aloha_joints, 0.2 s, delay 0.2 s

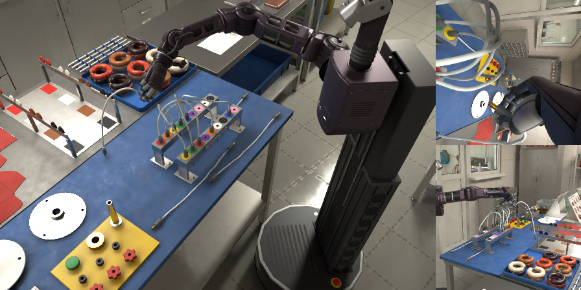R joints 106 31 -110 63 -40 37 80, 692 -90 294, 71 7 -70, -9 100 0, 11, tips 13 27 104, 20 50 105, 6 50 104, -8 36 47, -18 36 43. Torso joints 741. Base. Camera 524 875 1077, -5 -68 -73, -100 7 0
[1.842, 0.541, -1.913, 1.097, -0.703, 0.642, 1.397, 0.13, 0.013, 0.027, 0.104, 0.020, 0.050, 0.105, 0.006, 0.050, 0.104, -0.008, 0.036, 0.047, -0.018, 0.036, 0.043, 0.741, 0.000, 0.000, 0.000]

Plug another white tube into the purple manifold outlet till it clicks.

[1.849, 0.459, -1.897, 0.990, -0.691, 0.685, 1.405, 0.00, 0.015, 0.043, 0.098, 0.019, 0.042, 0.102, 0.005, 0.042, 0.100, -0.008, 0.036, 0.046, -0.018, 0.036, 0.043, 0.741, 0.000, 0.000, 0.000]
